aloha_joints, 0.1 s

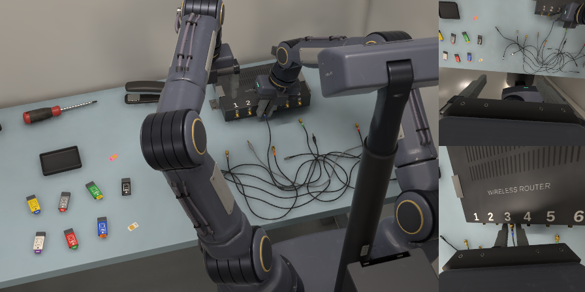R joints -13 60 0 70 -7 45 17, 604 -19 35, 11 28 -96, 1 -96 -28, 16. L joints -23 8 -1 87 -18 93 22, 392 183 347, 0 0 -100, 0 -100 0, 110. Torso joints 535. Camera -687 410 1446, 64 -15 -75, -24 -97 -1
[-0.403, 0.132, -0.024, 1.525, -0.321, 1.616, 0.386, 1.00, -0.227, 1.039, -0.007, 1.228, -0.118, 0.787, 0.291, 0.15, 0.535]

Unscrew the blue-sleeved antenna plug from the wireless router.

[-0.403, 0.132, -0.024, 1.525, -0.322, 1.616, 0.386, 1.00, -0.075, 1.027, 0.129, 1.267, -0.027, 0.728, 0.151, 0.15, 0.535]
